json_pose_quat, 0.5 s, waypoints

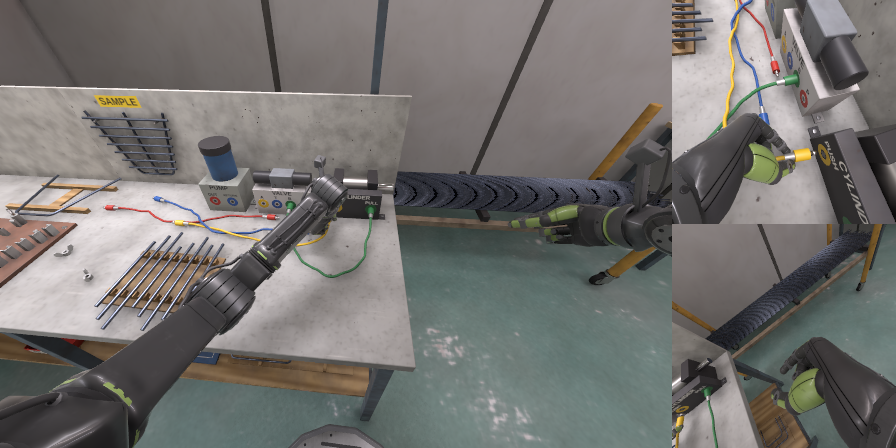R 517 -334 206, 39 70 -60, 66 -67 -34, 14, tips 15 26 124, 15 67 126, 7 43 74, -10 40 66, -21 39 59. L 657 82 49, 55 -40 -73, 1 -87 49, 1, tips 15 -35 125, 16 -57 126, 7 -45 65, -10 -43 58, -21 -41 53. Base. Camera 106 6 553, 72 8 -69, 10 -99 0
{"right": {"position": [0.517, -0.334, 0.206], "rotation": [0.305, -0.852, -0.271, -0.328], "gripper": 0.014, "thumb": [0.015, 0.026, 0.124], "index": [0.015, 0.067, 0.126], "middle": [0.007, 0.043, 0.074], "ring": [-0.010, 0.040, 0.066], "little": [-0.021, 0.039, 0.059]}, "left": {"position": [0.657, 0.082, 0.049], "rotation": [0.241, 0.926, 0.080, 0.277], "gripper": 0.001, "thumb": [0.015, -0.035, 0.125], "index": [0.016, -0.057, 0.126], "middle": [0.007, -0.045, 0.065], "ring": [-0.010, -0.043, 0.058], "little": [-0.021, -0.041, 0.053]}, "base": [0.000, 0.000, 0.000]}

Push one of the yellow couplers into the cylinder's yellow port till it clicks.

{"right": {"rotation": [0.304, -0.852, -0.271, -0.328]}, "left": {"position": [0.661, 0.075, 0.052], "gripper": 0.000, "thumb": [0.016, -0.043, 0.123], "index": [0.017, -0.049, 0.124]}}
